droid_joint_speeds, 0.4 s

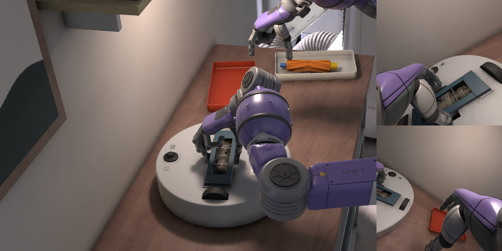R joints 136 50 -67 111 -104 98 -123, 532 -178 236, 0 0 -100, 100 0 0, 57, tips 15 -2 124, 16 95 125, 6 44 74, -10 40 66. L joints 125 30 -80 102 55 -94 79, 594 69 104, 0 0 -100, -98 -19 0, 66, tips 15 -6 124, 24 -87 125, 6 -87 125, -10 -40 66. Torso joints 285. Base. Camera 152 1186 1064, 34 -73 -59, -93 -35 -11

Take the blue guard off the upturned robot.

[0.00, 0.00, 0.00, 0.00, 0.00, 0.00, 0.00, 0.70, 0.000, 0.043, 0.000, 0.000, -0.042, 0.000, 0.000, 0.000, 0.000, 0.000, 0.000, 0.000, -0.07, 0.02, -0.05, 0.03, -0.07, 0.05, 0.04, 0.31, 0.000, 0.000, 0.000, 0.000, 0.000, 0.000, 0.000, 0.000, 0.000, 0.000, 0.000, 0.000, 0.000, 0.000, 0.000, 0.000]
